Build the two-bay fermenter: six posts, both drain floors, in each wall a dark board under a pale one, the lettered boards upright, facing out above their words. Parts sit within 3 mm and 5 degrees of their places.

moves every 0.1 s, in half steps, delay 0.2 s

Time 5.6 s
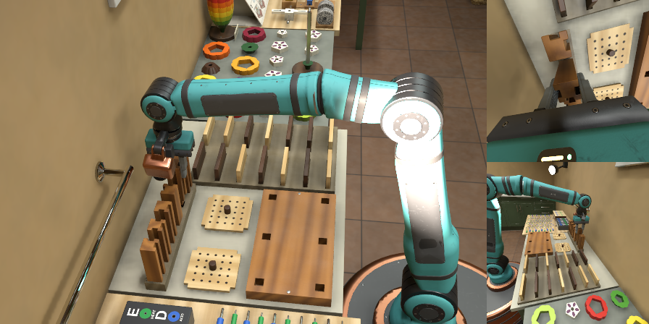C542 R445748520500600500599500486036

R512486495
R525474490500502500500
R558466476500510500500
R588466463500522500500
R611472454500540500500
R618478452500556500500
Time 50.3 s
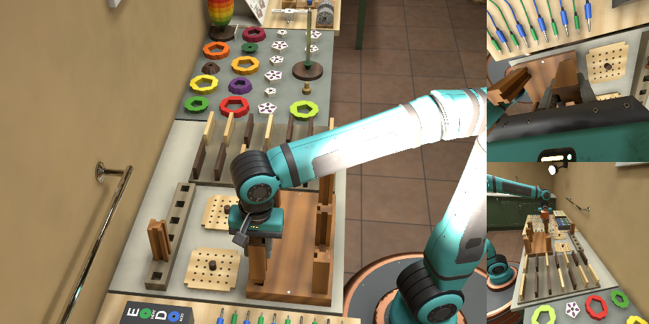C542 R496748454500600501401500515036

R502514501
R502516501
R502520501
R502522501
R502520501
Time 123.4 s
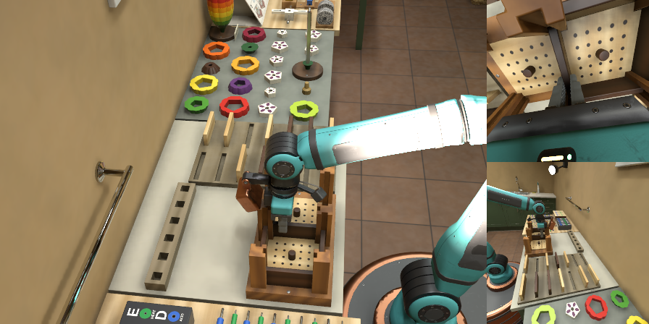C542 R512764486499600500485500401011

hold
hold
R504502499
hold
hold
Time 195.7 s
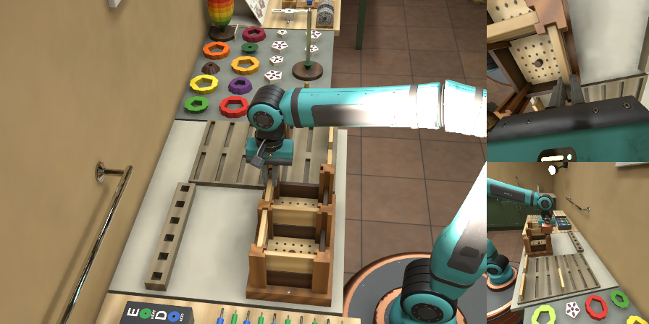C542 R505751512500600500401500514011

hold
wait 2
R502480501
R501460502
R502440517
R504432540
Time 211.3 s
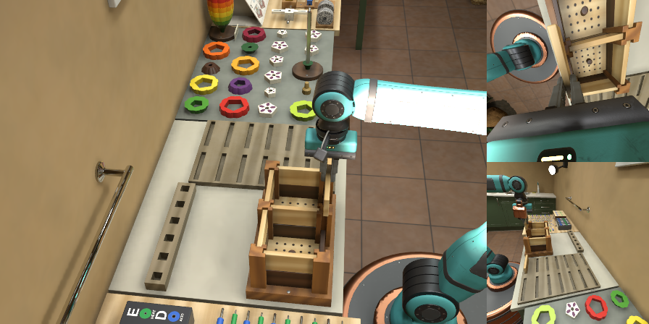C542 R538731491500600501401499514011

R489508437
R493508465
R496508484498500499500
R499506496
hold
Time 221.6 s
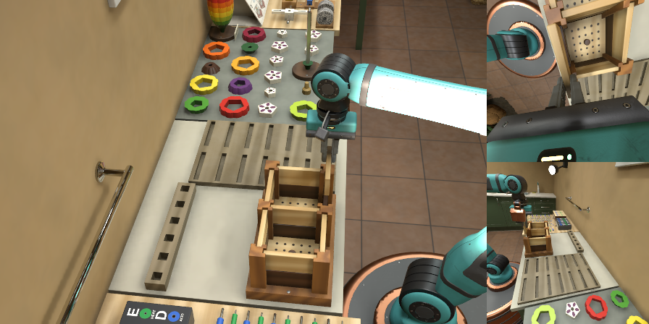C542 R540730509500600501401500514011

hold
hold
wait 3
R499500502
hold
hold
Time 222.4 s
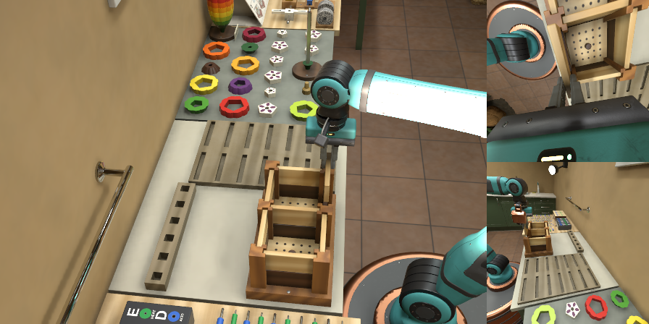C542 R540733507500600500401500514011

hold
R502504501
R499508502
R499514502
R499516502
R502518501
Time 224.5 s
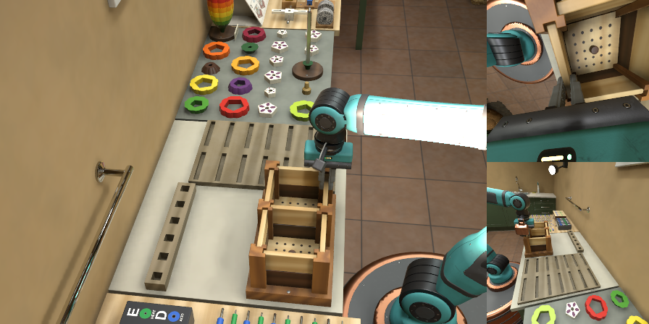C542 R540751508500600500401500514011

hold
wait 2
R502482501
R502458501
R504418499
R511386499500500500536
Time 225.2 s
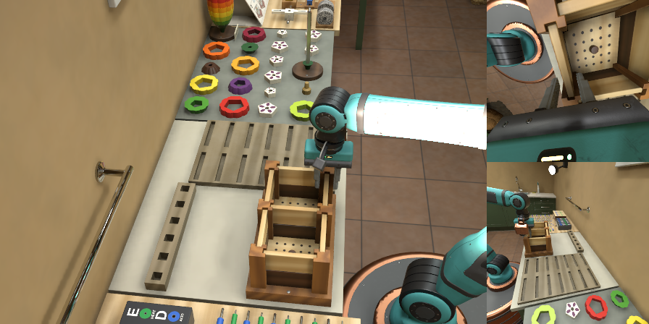C542 R540749507500600500401500514034

R526370496
R545376495
R568412491
R585454489
R580490488
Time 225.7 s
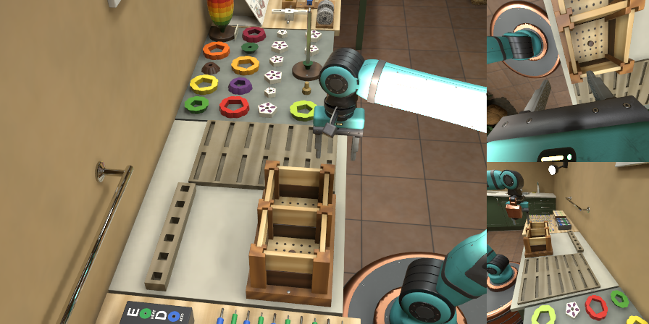C542 R545723507500600500401500515070

R560504491
R530508497
R512504501
R501500502
hold
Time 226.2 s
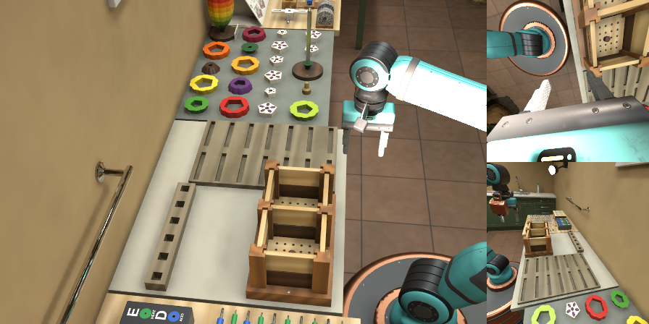C542 R559721504499600500401499514070

hold
hold
hold
hold
hold
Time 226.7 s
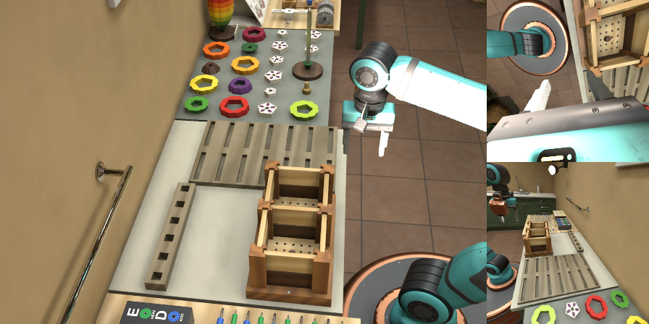C542 R560721504500600500401500514070

hold
hold
hold
hold
hold
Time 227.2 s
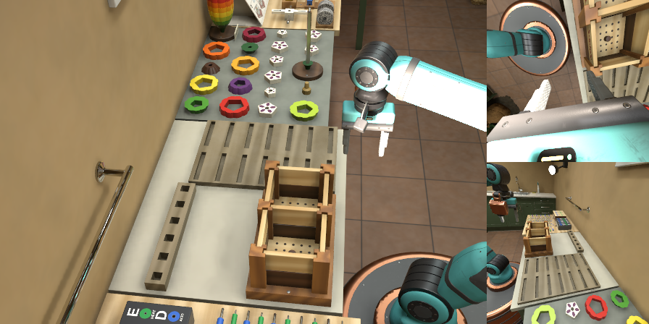C542 R560721504500600500401500514070

done
